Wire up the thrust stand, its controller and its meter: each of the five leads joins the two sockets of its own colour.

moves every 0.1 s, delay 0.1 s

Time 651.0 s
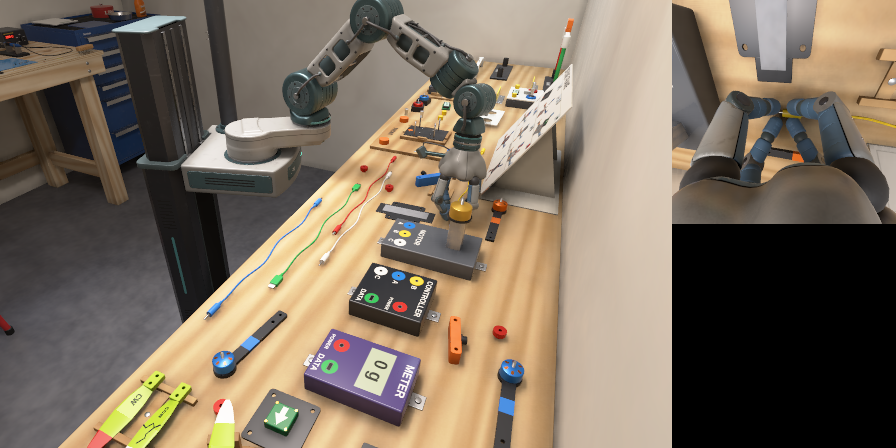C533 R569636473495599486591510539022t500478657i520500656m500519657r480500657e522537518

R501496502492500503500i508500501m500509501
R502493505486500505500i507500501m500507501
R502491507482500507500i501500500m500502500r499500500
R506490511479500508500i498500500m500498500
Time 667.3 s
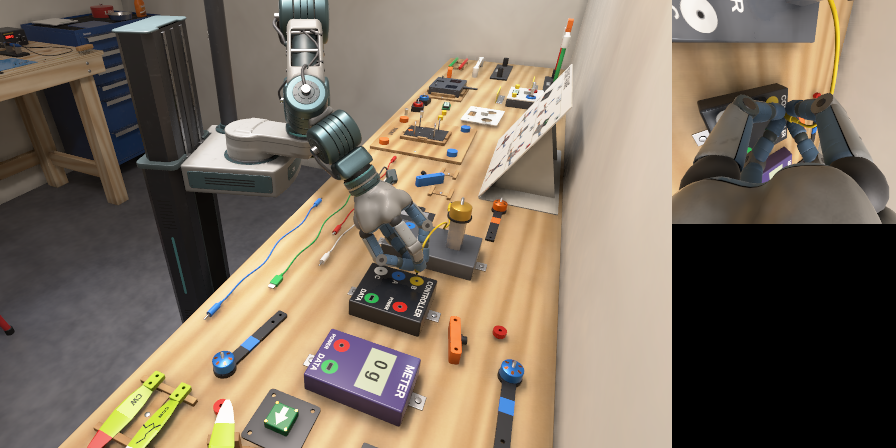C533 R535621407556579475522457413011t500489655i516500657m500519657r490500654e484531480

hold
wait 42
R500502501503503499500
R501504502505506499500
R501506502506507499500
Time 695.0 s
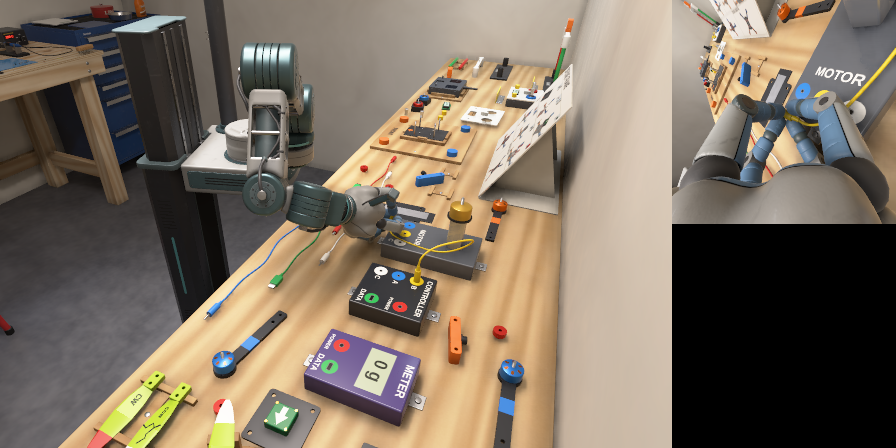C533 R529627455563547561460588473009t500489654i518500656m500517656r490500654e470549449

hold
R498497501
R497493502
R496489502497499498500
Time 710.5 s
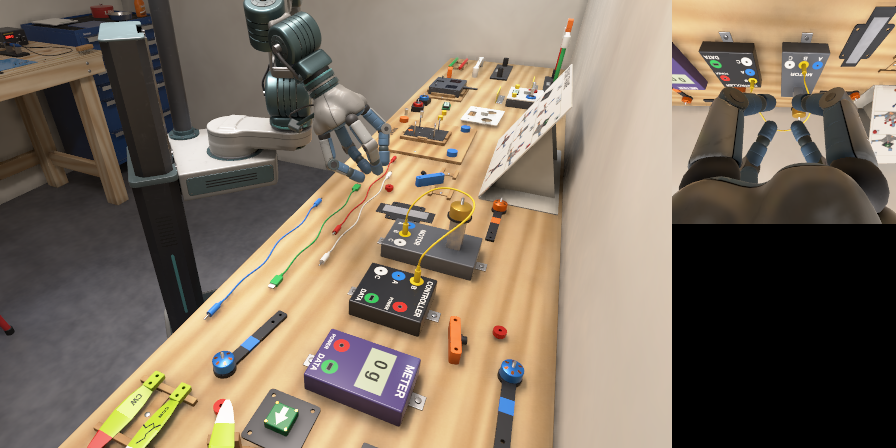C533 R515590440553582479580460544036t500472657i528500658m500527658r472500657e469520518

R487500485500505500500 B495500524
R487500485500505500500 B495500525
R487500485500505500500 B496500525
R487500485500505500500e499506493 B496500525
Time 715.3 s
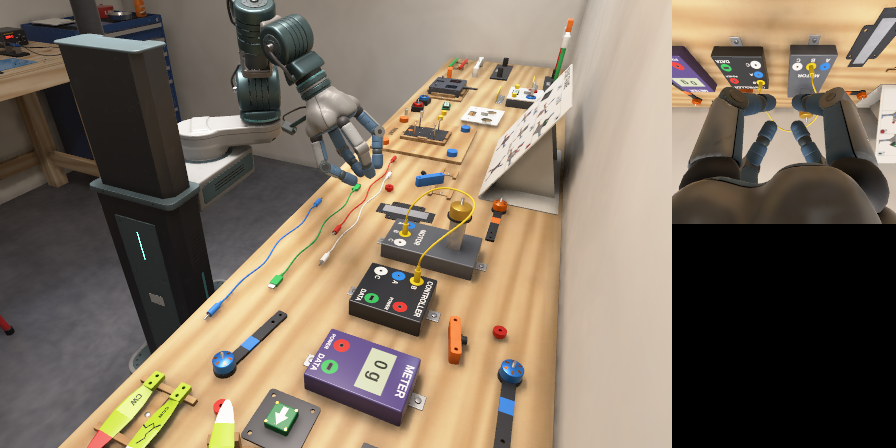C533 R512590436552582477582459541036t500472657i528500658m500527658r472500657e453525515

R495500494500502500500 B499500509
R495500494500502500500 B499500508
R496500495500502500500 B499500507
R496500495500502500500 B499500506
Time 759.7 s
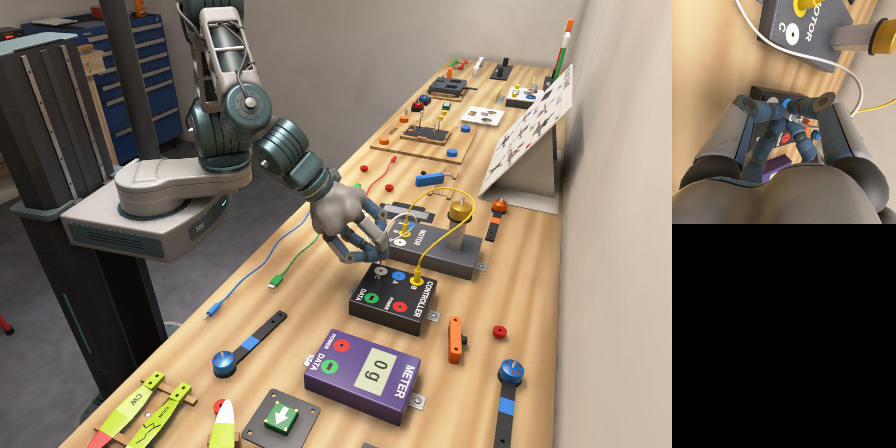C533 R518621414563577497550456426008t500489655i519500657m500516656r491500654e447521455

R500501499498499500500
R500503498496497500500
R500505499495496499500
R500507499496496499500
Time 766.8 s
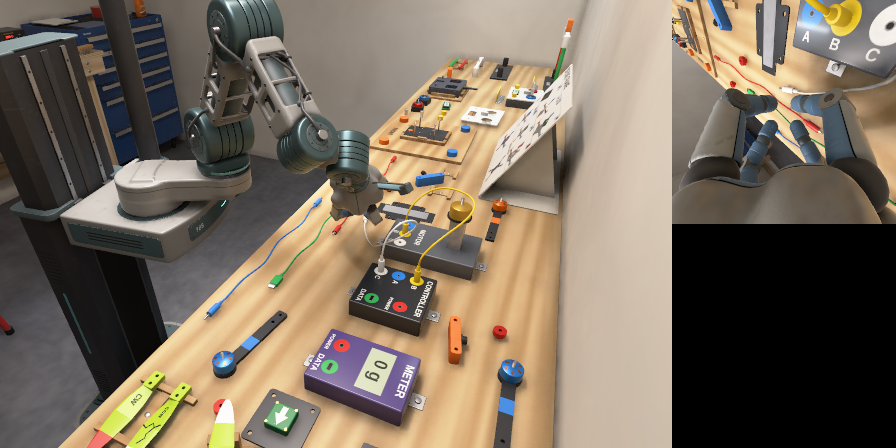C533 R514623461513573567420548463028t500477657i524500657m500524656r476500657e465530440

R507522524t500499500i501500501m500501501r499500501
R506519521500498500500
R503515514i502500501r498500501
R502512508t500504501i496500501m500496501r504500501
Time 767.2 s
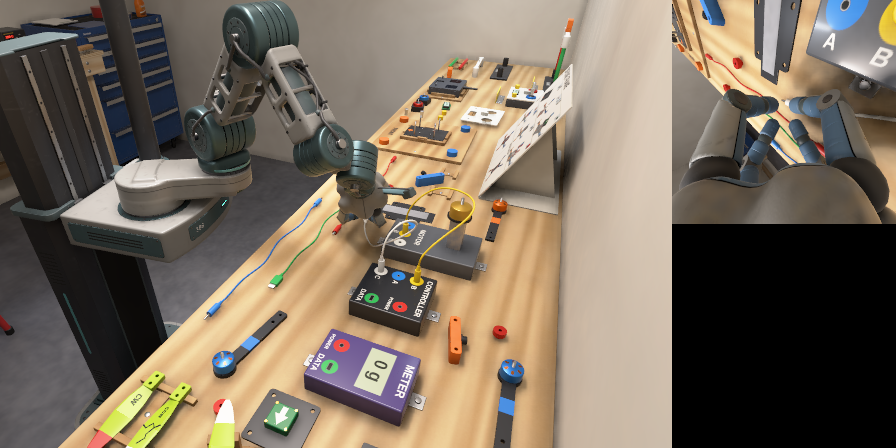C533 R516632470511573567422548460028t500476657i523500657m500524657r477500657e470534443

R501508505r505500500
R500505502i495500500
R500504500t500506500i495500500m500495500r506500500
R500504500t500502499i498500499m500499499r502500499
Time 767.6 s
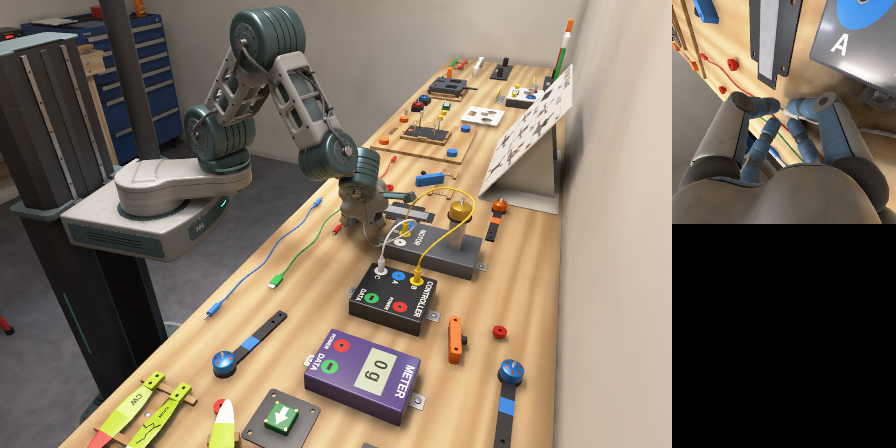C533 R517635472511573567422548460020t500480658i519500657m500519657r481500658e471535443

Rt500504497i495500497m500495497r506500497
Rt500503497i494500496m500494496r506500496
Rm500494497
hold
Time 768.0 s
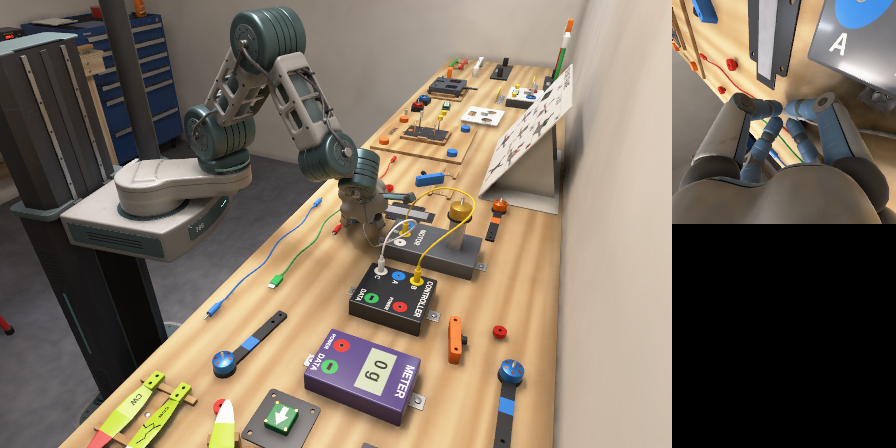C533 R517635472511573567422548460013t500485655i517500656m500517656r487500655e471535443

R500501500i494500498
R500500500
R500495499
R500490499e494497506
R500489499m500494498
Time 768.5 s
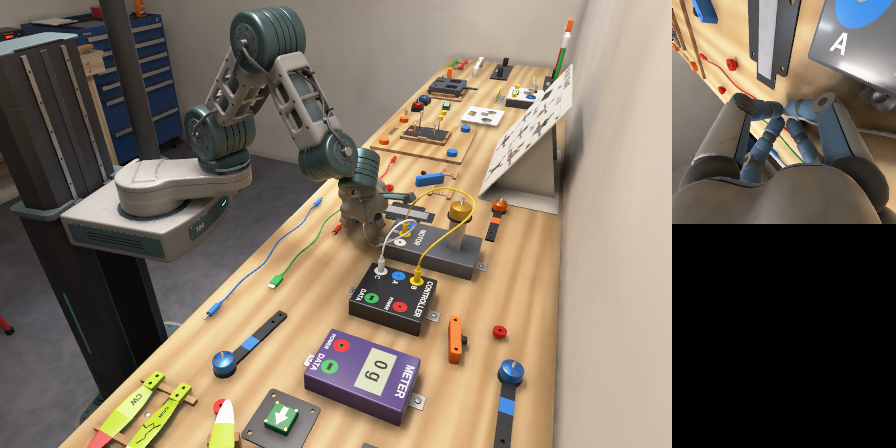C533 R517635472511573567422548460013t500486655i517500656m500517656r488500654e471534443

R499491499
R500495498
R500498499500500500500
hold
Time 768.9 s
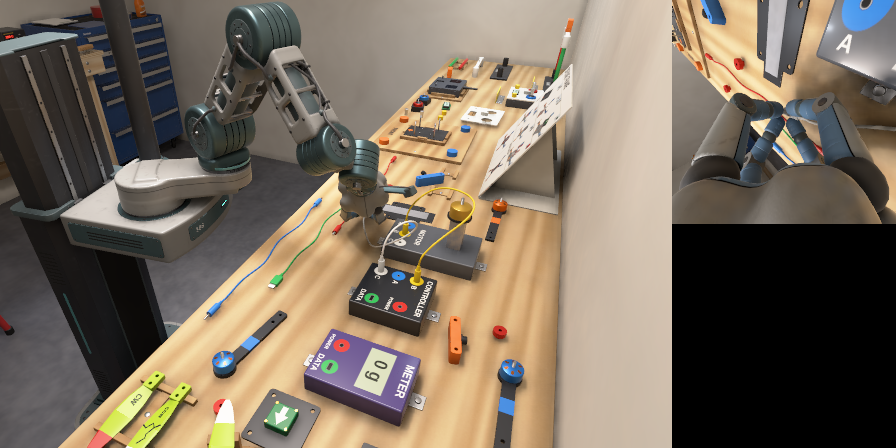C533 R517631471511573567422548460013t500486655i517500657m500517656r488500654e469533445

hold
hold
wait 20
R500495496499501496500
R499491492498503492500
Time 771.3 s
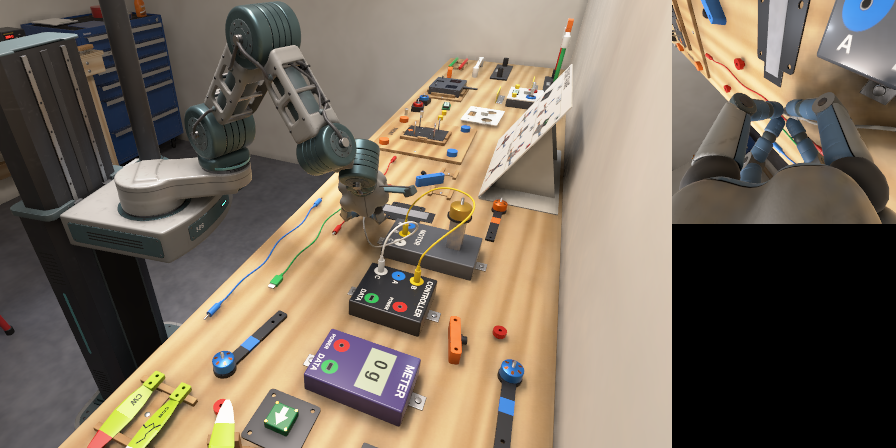C533 R517631471512573567422549460013t500486655i517500657m500517657r488500654e468532445

R499487485497505488500
R500485478497507484500
R502486473496508482500
R503490472495508482500
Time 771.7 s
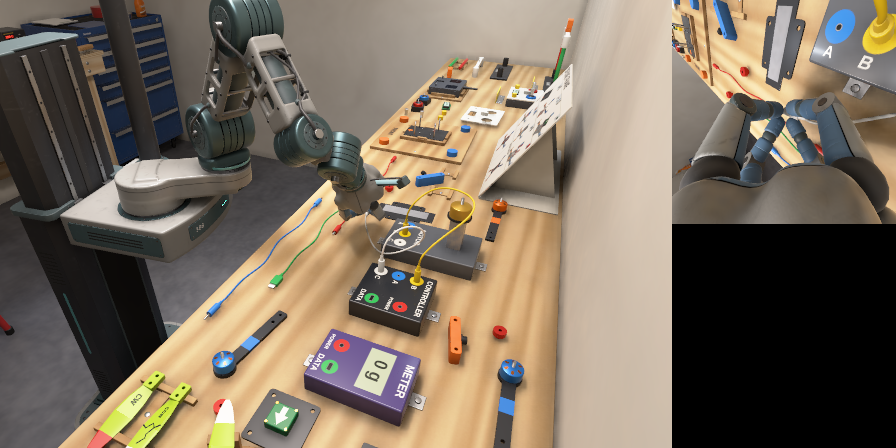C533 R517626465529572563429560463013t500486655i517500657m500517656r488500654e461528446

R505494472495507482500
R506496472495507483500
R508501474495507484500
R510506479495507487500
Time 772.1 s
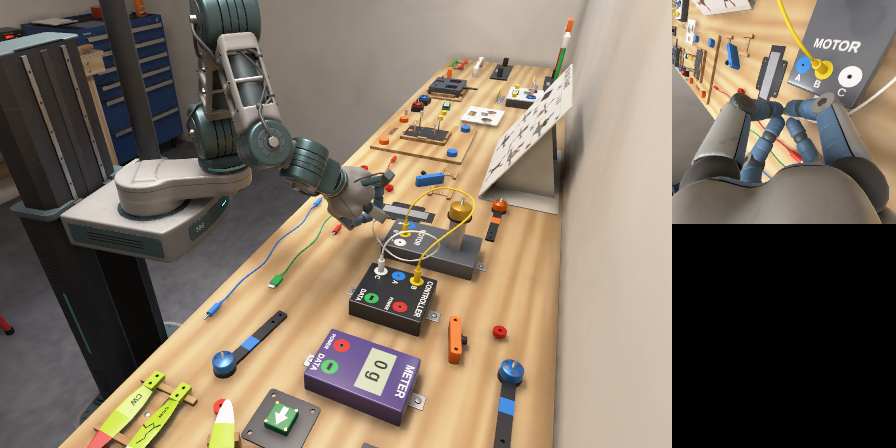C533 R520622451557564551445576466012t500486655i516500656m500517656r488500654e453527441

R509509488496505492500
R506510494498502496500
R503508498
R502505499
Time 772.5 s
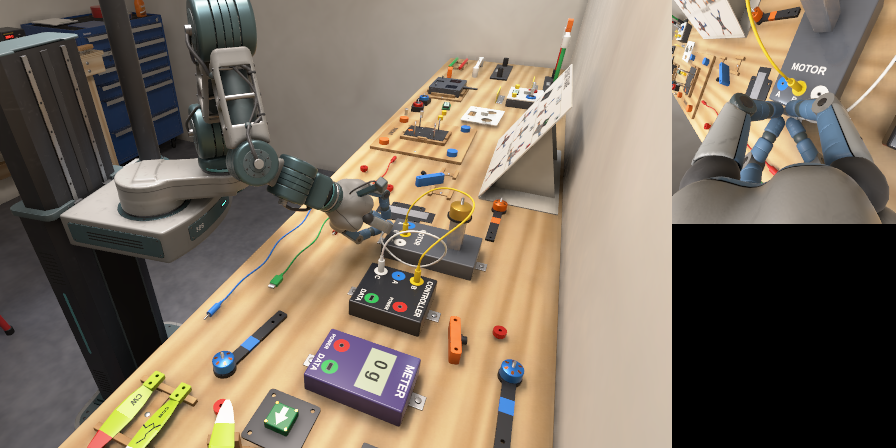C533 R524625446566560545451580465012t500486655i516500656m500517656r488500654e454530437

R501503500t500499501i496500498m500496498r498500501
R501501500t500496502i501500500m500501500r495500503
R500501499502499499500t500495502i503500501m500503501r492500503
R500502498504497498500t500495502i503500501r493500503
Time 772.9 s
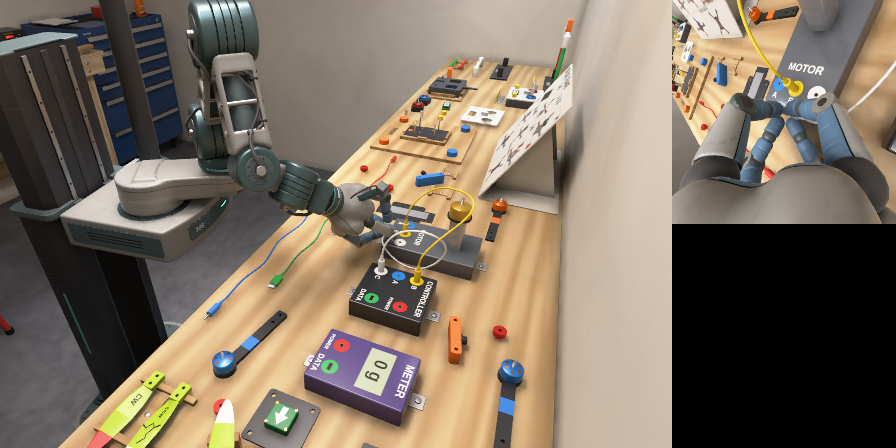C533 R524627446566560545452580465014t500485656i517500656m500517656r487500655e455531436

R501503496507495497500i503500501m500503501
R500503495510493497500
R499503495509493497500m500502501
R499503496507495497500
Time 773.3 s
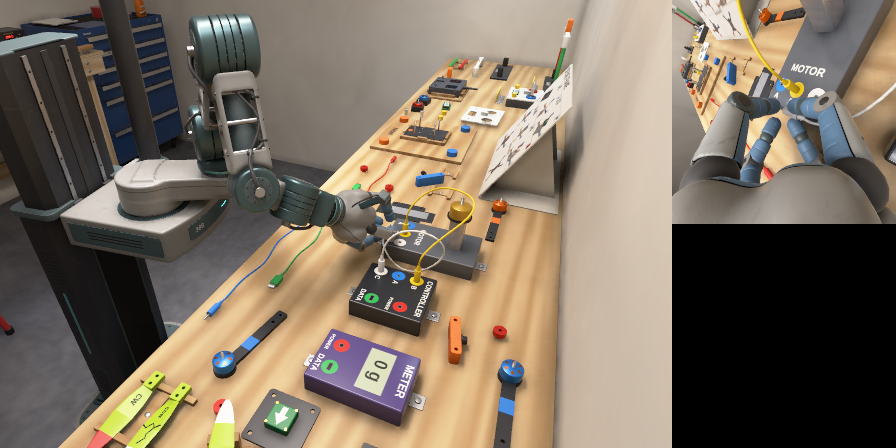C533 R525627445565552555457585470021t500480658i520500658m500520657r481500657e457536426

Rm500500501
Rm500499500
Ri499500500
hold
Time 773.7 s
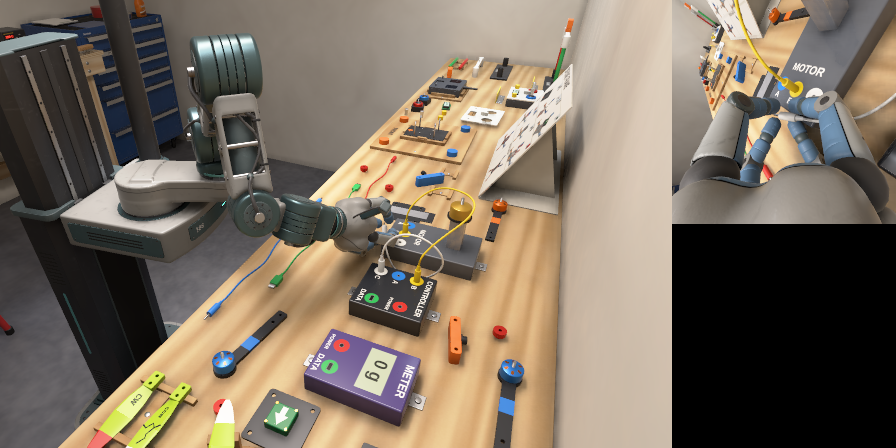C533 R524628444564547561461588473022t500480658i521500658m500521658r481500657e458541420

hold
R500500499503498500500
R500500499506496501500t500505500i494500500m500494500r505500500
R501500497509495501500
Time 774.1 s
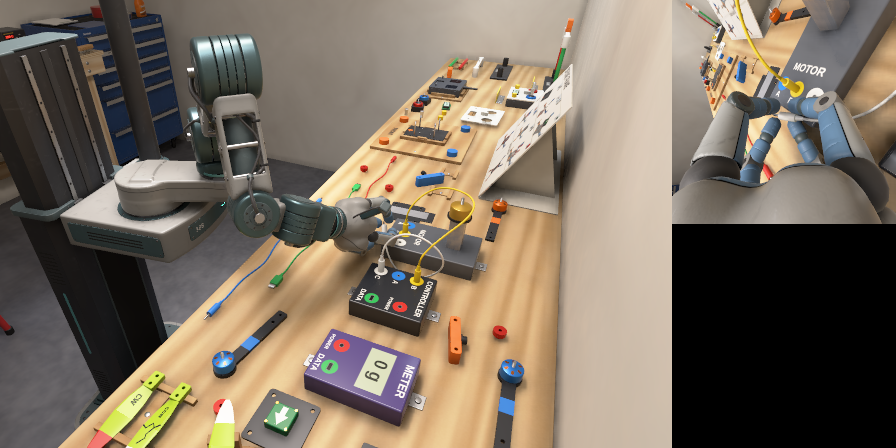C533 R524628444563546562461588474022t500480658i521500658m500521658r480500657e458541419

R501500498510494501500t500505500i499500500m500499500r505500500
R500500499507496500500t500501499i496500498m500496498r502500499
R500500499t500503497i491500495m500491495r506500496
R499500500501500500500t500506496i486500493m500486493r510500494
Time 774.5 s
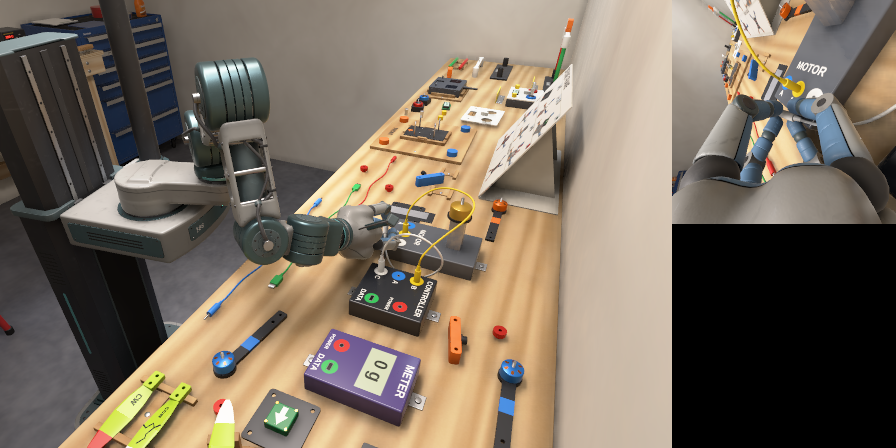C533 R524627443558538572462591482015t500485658i519500659m500519659r485500658e461548411

Rt500507496i484500492m500484492r511500493
R499498500t500505498r509500495
R498495501499500500500
R496491502498500499500t500503499
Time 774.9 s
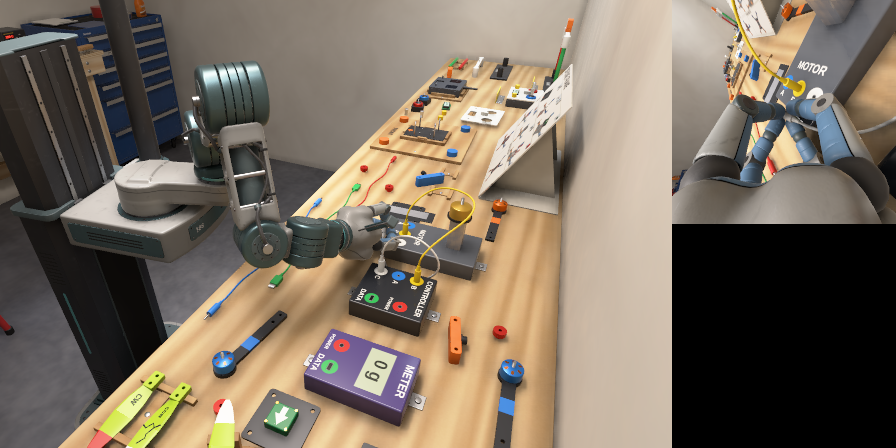C533 R524627443558538573462591483008t500489654i517500657m500516657r489500654e461548411

R495487502495499496500
R496484502486498489500r506500497
R498482501476497483500t500503498e485474537
R500482501467495479500
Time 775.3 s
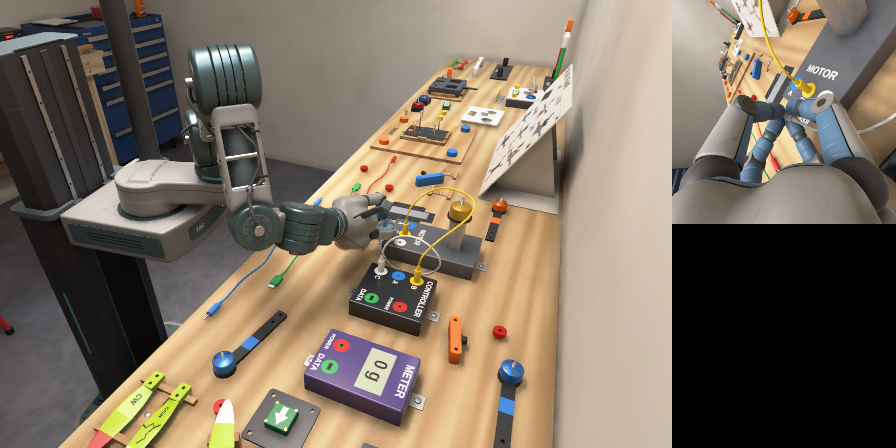C533 R522621444561542567472591468008t500489655i517500657m500516657r489500654e456539421

R501483501462494478500
R503484498460493479500
R505485497459491482500
R508489495458490485500
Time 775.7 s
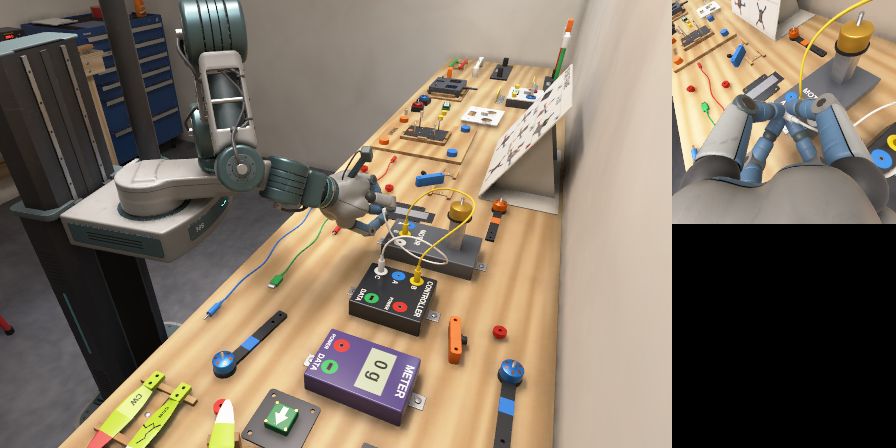C533 R523615443570552549500568427008t500489655i517500657m500516657r489500654e451529438

R510494493457489487500
R510499491457489490500m501486493
R510504492456488492500m501486493
R508509495456487495500m501486493
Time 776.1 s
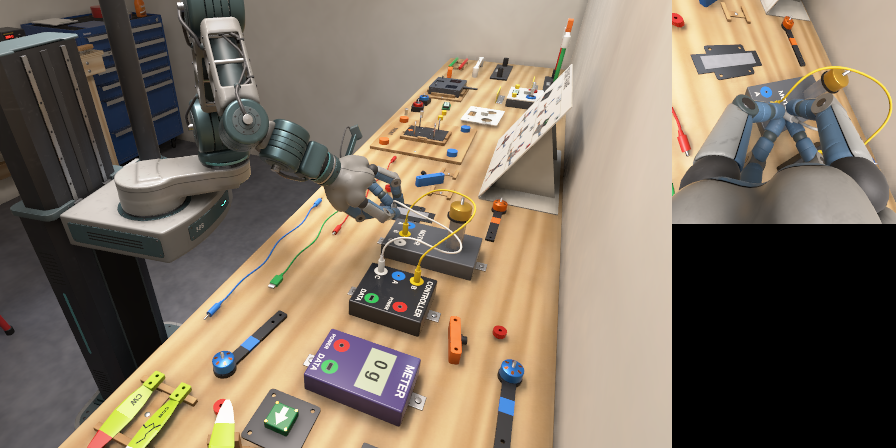C533 R527612440576561523523509403008t500489655i517500657m500516657r489500654e447523456

R505513497458488498500m501486493
R502515499467491500500m501486493
R501515499478494501500m501486493
R500513499489497501500m501486493
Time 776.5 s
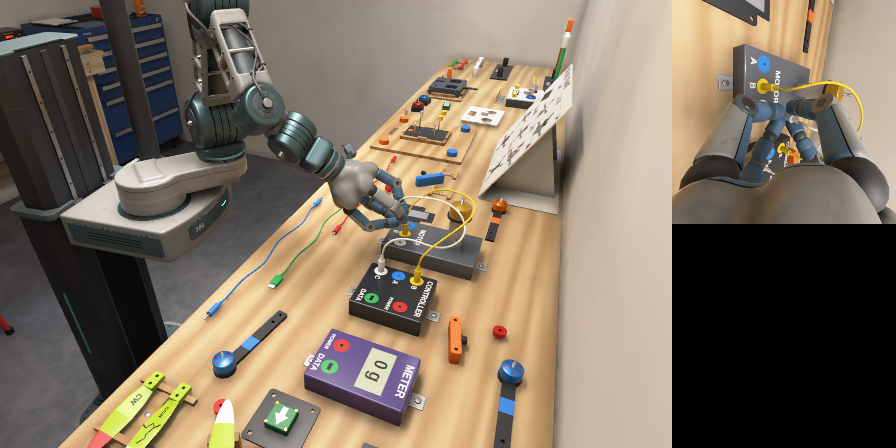C533 R530617437577564499538453420008t500489655i517500657m500516657r489500654e446522467

R500509500m501486493
Rm501486493r505500498
Rm501486493
Rm501486492
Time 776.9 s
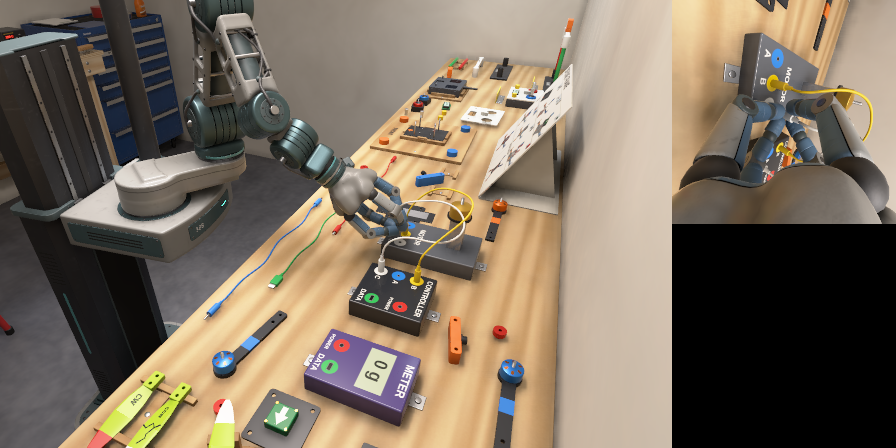C533 R530621437576564495541446427008t500489655i517500657m500516657r489500654e448523466

Rm501486492
Rm501486492
R500501500m501486492
R501502500500500503500m501486493
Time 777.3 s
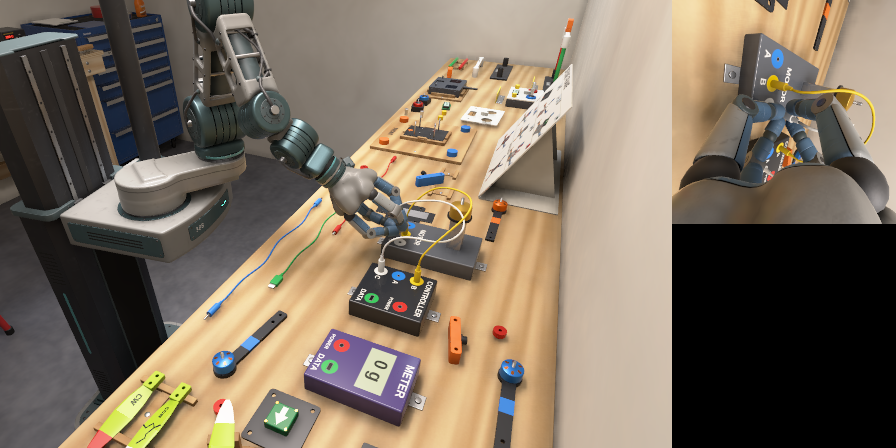C533 R530621437576565495541446426008t500489654i517500657m500516657r489500655e448523466

R502503499500500506500m501486493
R503504500500500507500m502486493
R503505500500500508500m502486493
R502505500m502486493
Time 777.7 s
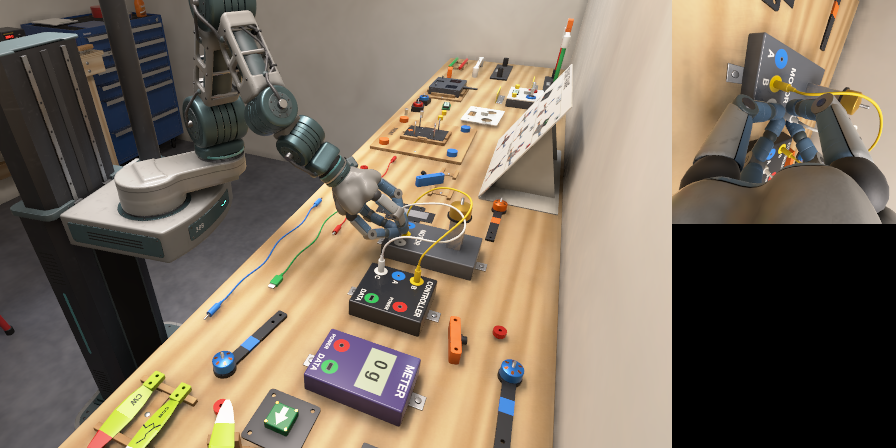C533 R530623437572570495544449426008t500489654i517500657m500516657r489500655e449523468

R501505500500500502500m502486493
R500504500m502486492
R500502499m502486492
Rm502486493
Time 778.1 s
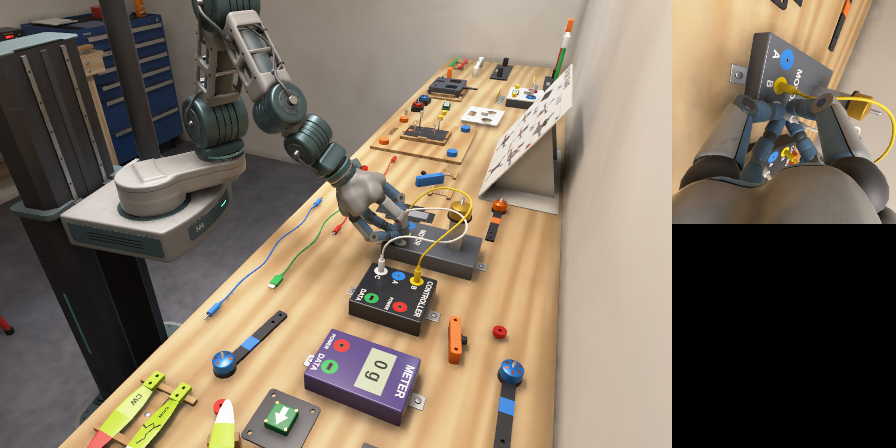C533 R531625437568573495547451427008t500489654i517500657m500516657r489500655e450523468

Rm502486493
R500501500m502486493
Ri485501492m502486493
Ri485501492m502486493r504501498
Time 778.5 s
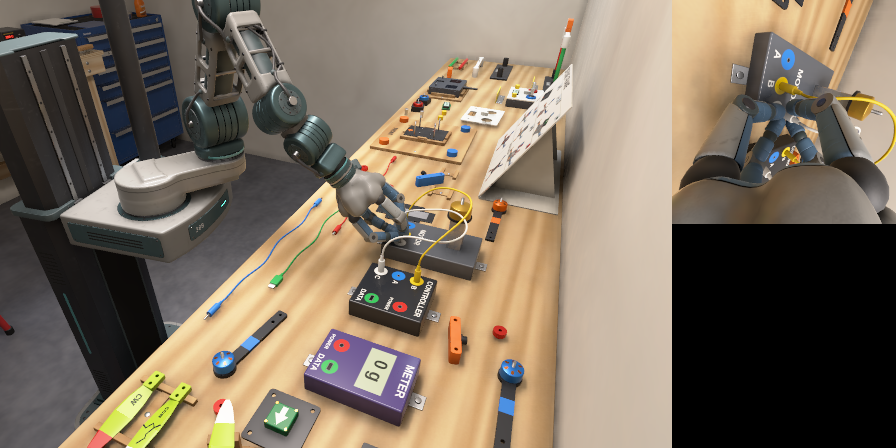C533 R531625437568573495547451427008t500489654i517500657m500516657r490500655e450523467

Rt500506497i480501489m502481489r509501495
Rt500515491i467501477m502468478r523501485
Rt500524482i455500461m502456462r535500470
Rm502456462r535501470
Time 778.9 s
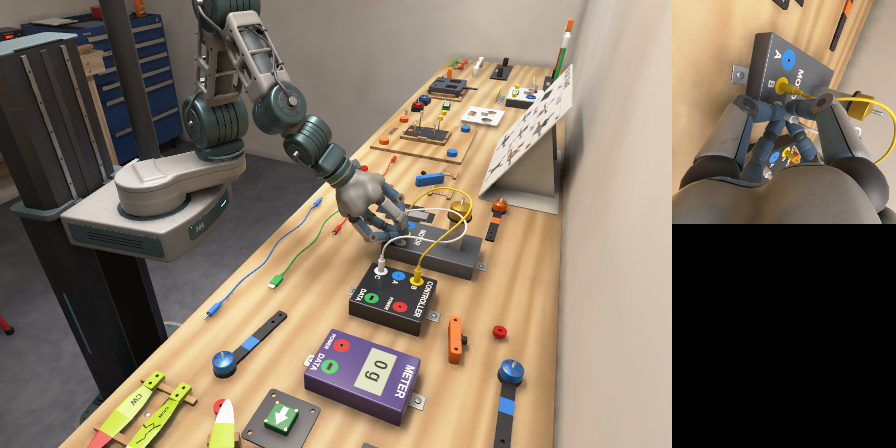C533 R531625437568573495547451426006t500490654i516500657m500515657r491500654e450523467

R501501499i455501461m502456461
R501503500t500518487i460501469m502461469r529501478
R501505500t500517489i462501472m502463472r529500477
R501508500t500520486i459501467m502460467r533500472
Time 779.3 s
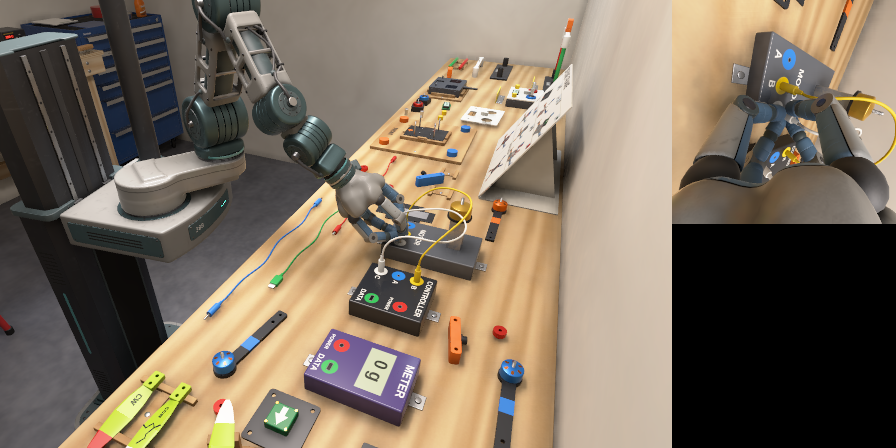C533 R531626437568573495547451427005t500491653i516500657m500515657r491500654e450524467

R501510500t500523484i456501462m502457462r536500468
R502511500m502457462
R501512500m502457462
R501510500m500457463
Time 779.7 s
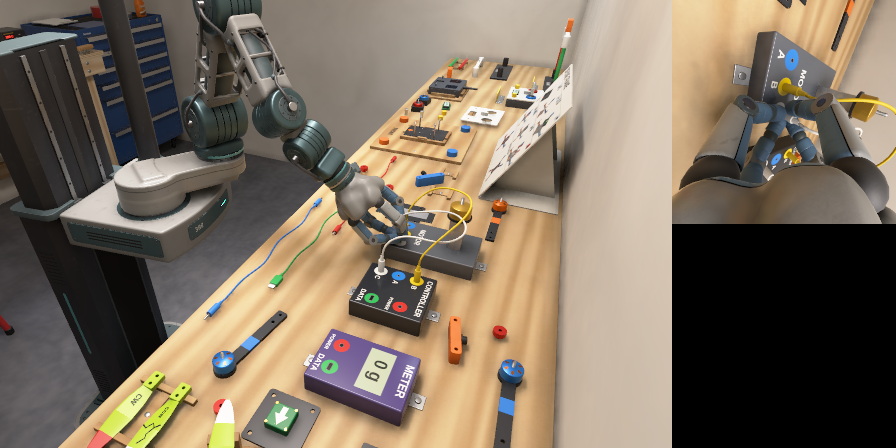C533 R531627437569572494546450427005t500491653i516500657m500515657r491500653e452524466

R501508500
R501506500
R501504500
hold
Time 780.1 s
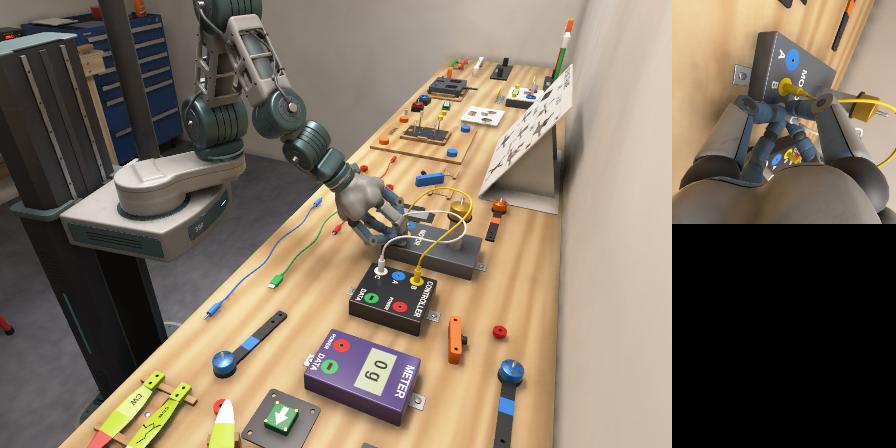C533 R531627437569572495546450427005t500491653i516500657m500515657r491500653e451524466

hold
Rt500517488i464500474m500465474r528500477
R501504500t500506497i487500493m500487493r511500494
Rt500499500i501500500m500501500r499500500
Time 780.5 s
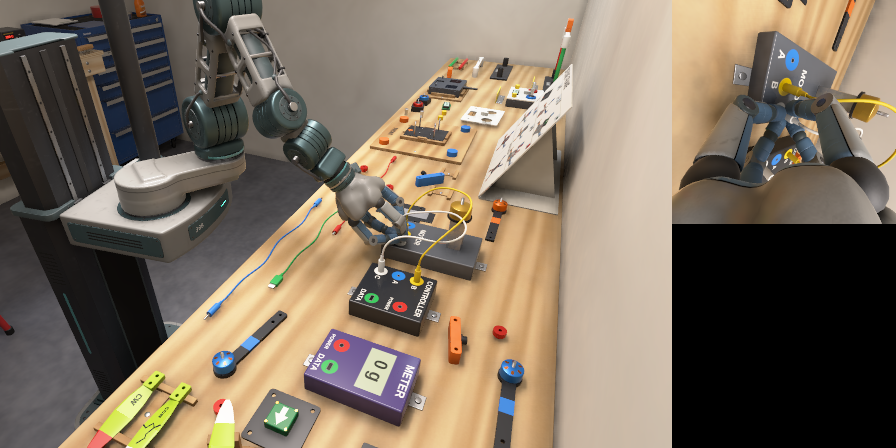C533 R531627437568573495547451427006t500491653i516500657m500515657r491500654e451524466

Rt500498500i502500500m500502500r498500500
hold
R501502500
hold
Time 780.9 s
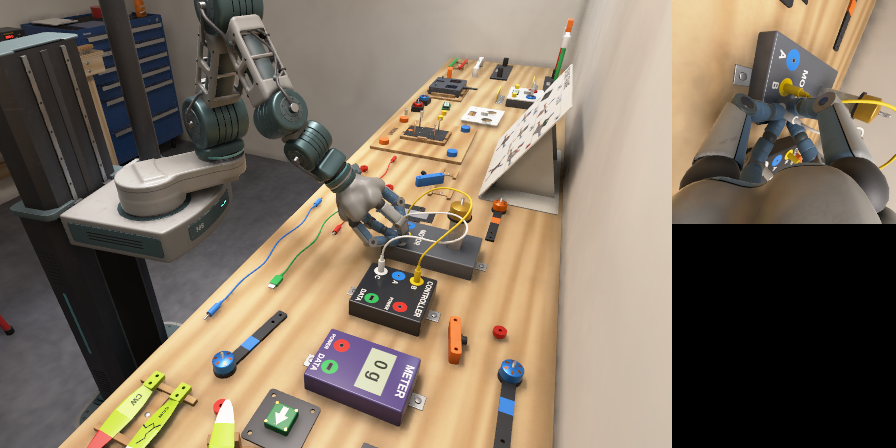C533 R531628437568573495547451427011t500488653i519500657m500518657r489500654e451524466

R500501500i499500499m500499499
R500500500
R500498500t500501500
R499496500i498500499m500498499
R499493499
R499492499t500497504i501500500m500501500r498500503
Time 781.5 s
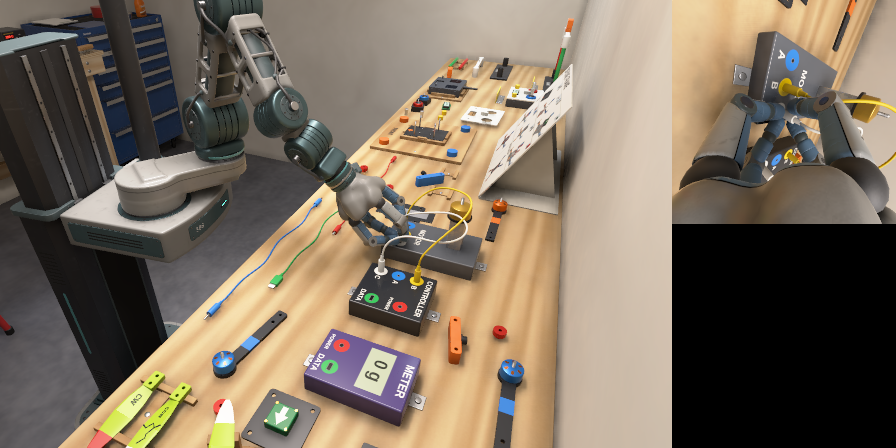C533 R531627437568573495547451427011t500488653i519500657m500518657r488500654e450524467

R499492499
R499493499t500493503r499500503
Rt500508495i481500491m500481491r514500492
Rt500522486i464500477m500464477r531500477
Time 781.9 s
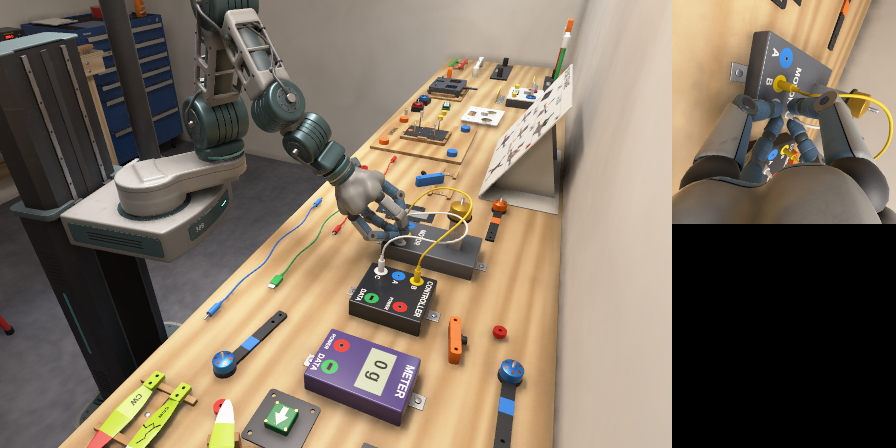C533 R530623437568573495547451427016t500484657i520500657m500519657r486500657e449523468

Rt500502501i498500501m500498501r498500501
R500501500t500504498i489500494m500490494r512500494
R500504500t500516490i471500481m500473481r528500481
R500508500t500526480i459500466m500460466r540500466
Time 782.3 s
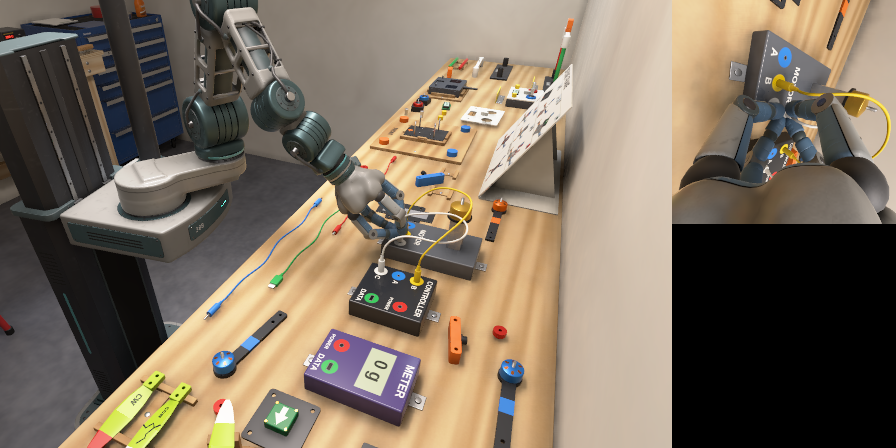C533 R530623437568573495547451427007t500488656i516500656m500514656r490500655e449523468

R500511500t500524483i461500469m500463470r537500469
R501514501t500522484m500465471r535500470
R501516501t500523484r535500469
R501514501
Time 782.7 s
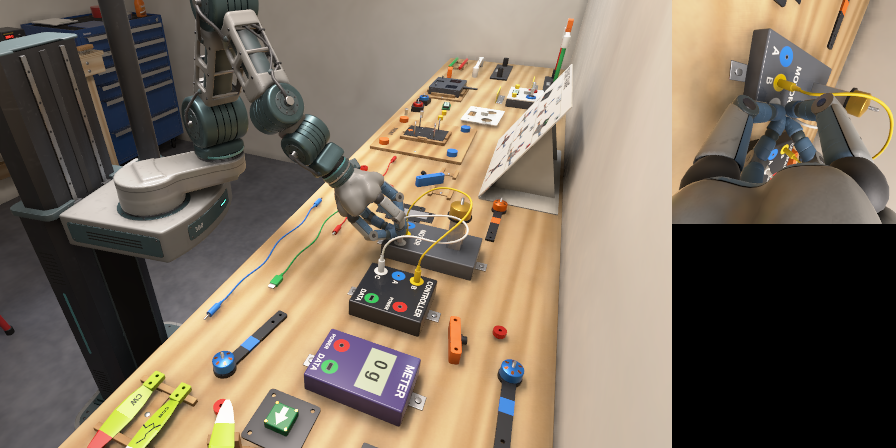C533 R531625436569572494546450427001t500490654i515500656m500510654r493500654e450524467

R500512501i460500468m500465471r536500469
R499509501
R499506501
R499504501i460500467
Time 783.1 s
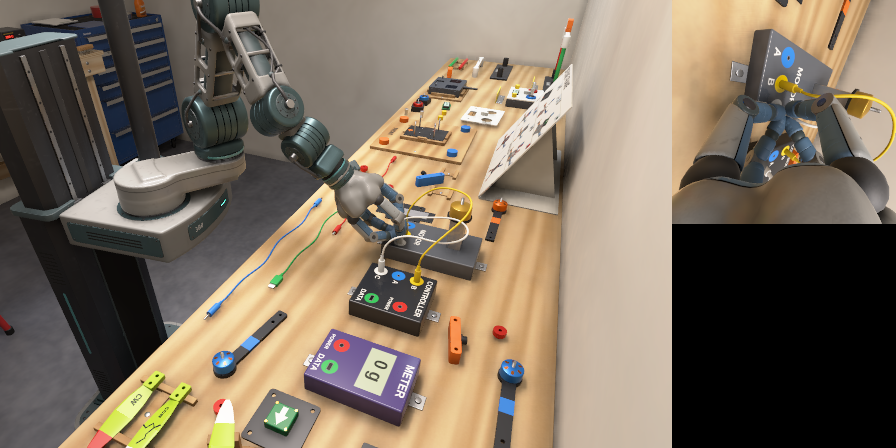C533 R530625436569572494546450427001t500490654i515500656m500510653r494500654e450523467

R499503501
Ri460500468m500466472r535500469
hold
Rt500522484i461500468m500467472
Rt500522485i461500469m500467473r535500470
Rt500515491i470500479m500476483r525500481
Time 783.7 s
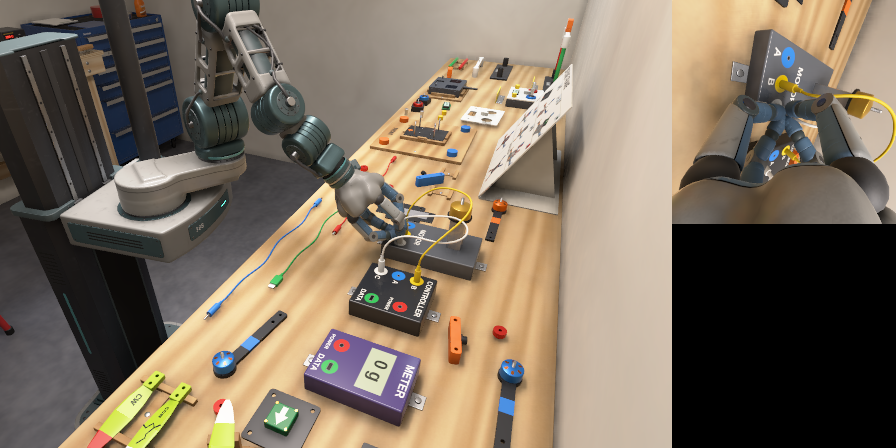C533 R530625436568573494547451427001t500490654i516500656m500510654r493500654e450523467

R500503500t500500499i490500494m500496497r503500496
R500502500t500489503i505500501m500511503r486500503
R499501501t500488503i507500501m500514504r484500503
R498498501i507500501m500514504
R497495500r493500502
R494491500i502500501m500502501
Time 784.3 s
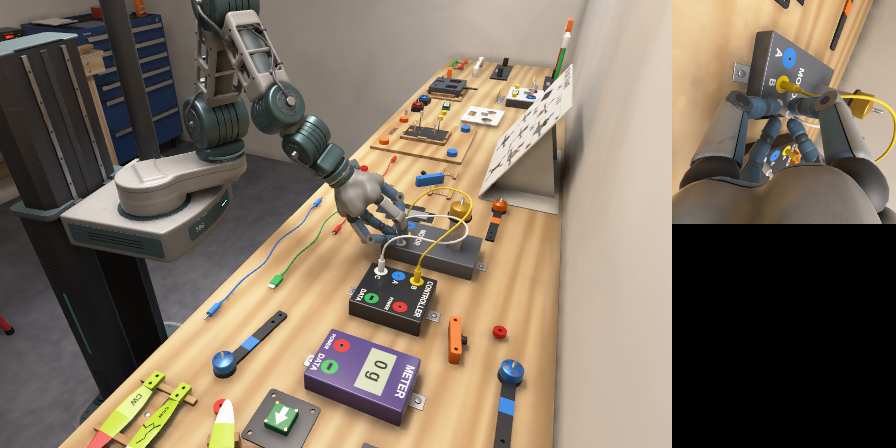C533 R530624437568573495547451427025t500478657i522500657m500523657r479500657e449523468

R491486500
R487479501i499500500
R484473501498499502500t500493500i506500499m500505499r493500500
R479473502491496507500i506500500m500506500
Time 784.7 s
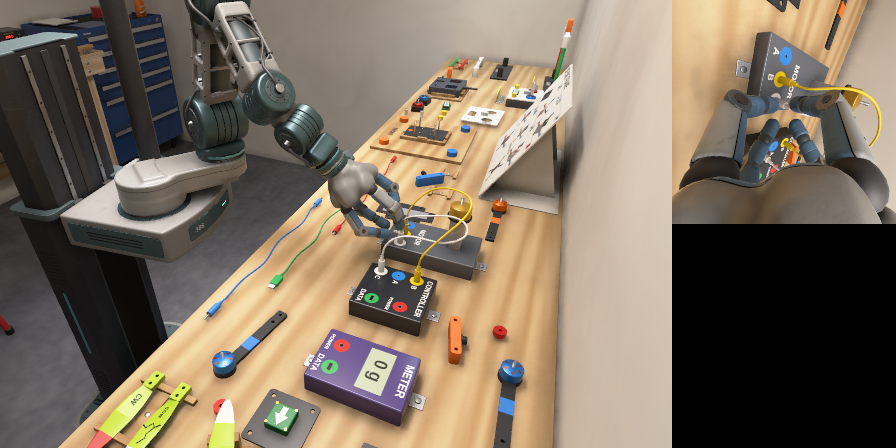C533 R526618437568573495547451427027t500477657i523500658m500523658r478500657e444520472

R474477502482493512500
R470485500475489518500
R467493498471486524500i501500500
R466501496471485528500
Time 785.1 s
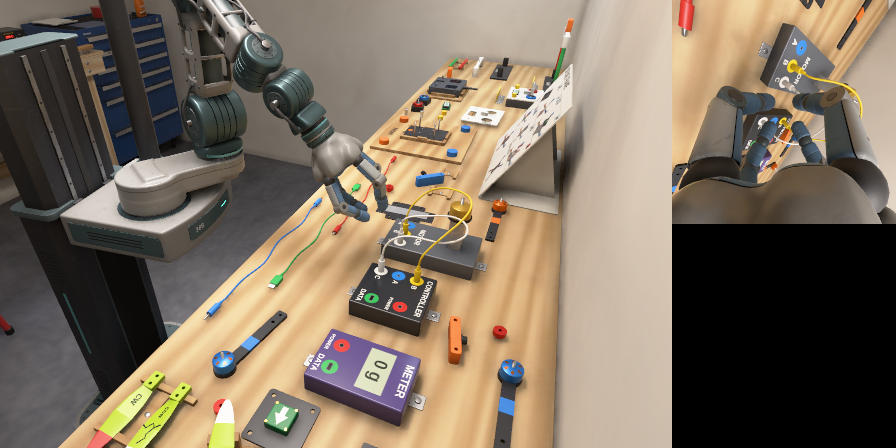C533 R515609437556581483562445445039t500471657i529500658m500529658r471500657e432518488

R467506494473485531500
R469511491475485533500
R470515490478485535500
R471517490481485537500e536508499
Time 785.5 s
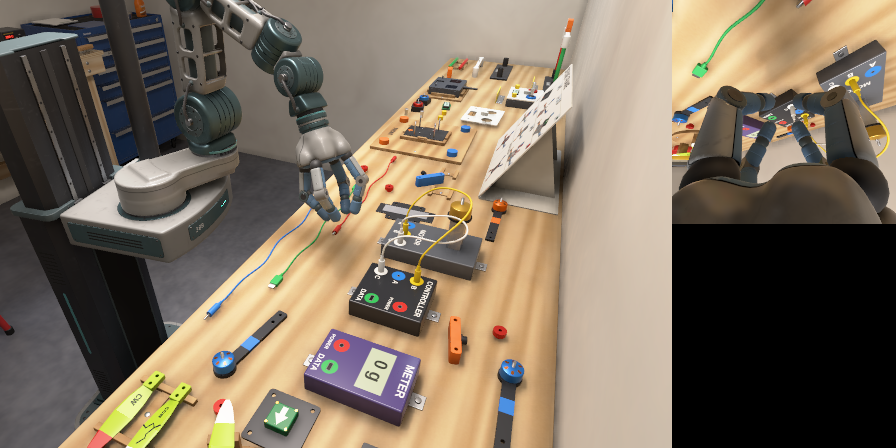C533 R499612434526587458592465482040t500471657i529500658m500529658r471500657e430518492

R471519489484485539500
R471520489487485540500
R473519488490487539500
R479515490493490531500
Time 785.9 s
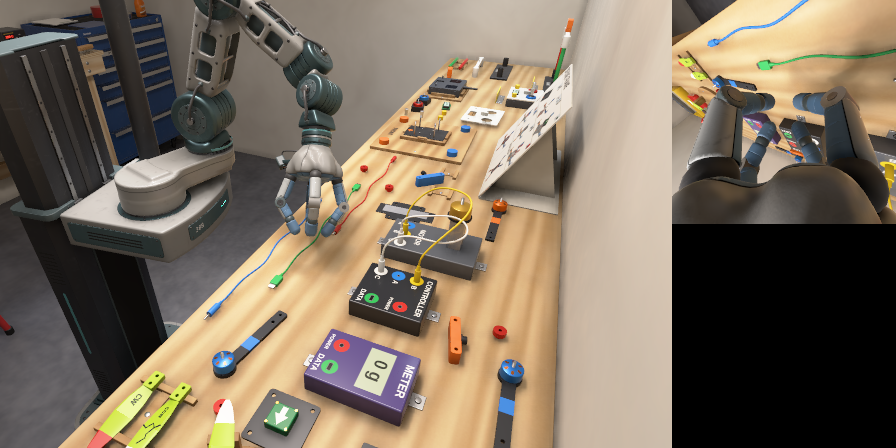C533 R486619429490580440598518508040t500471657i529500658m500529658r471500657e447522491

R485510494496493522500
R491505497498497512500
hold
R500501500
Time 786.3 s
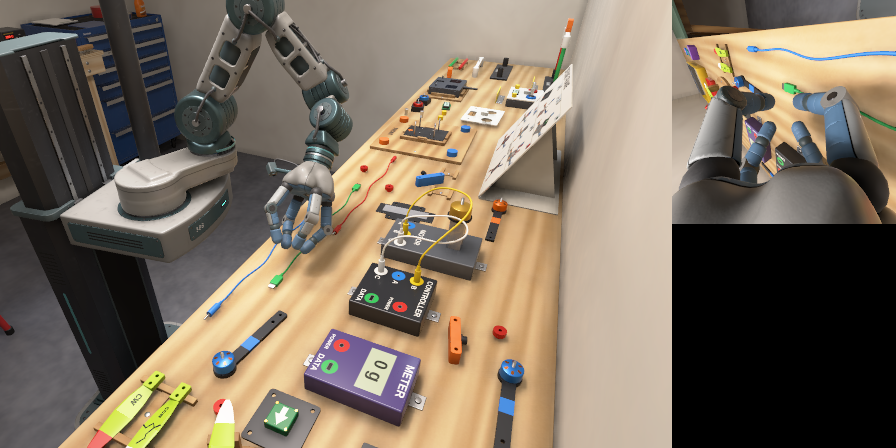C533 R478623425471568433584551516040t500471657i529500658m500529658r471500657e460528490

hold
hold
hold
R497503496t500501500i497500499m500497499r503500499
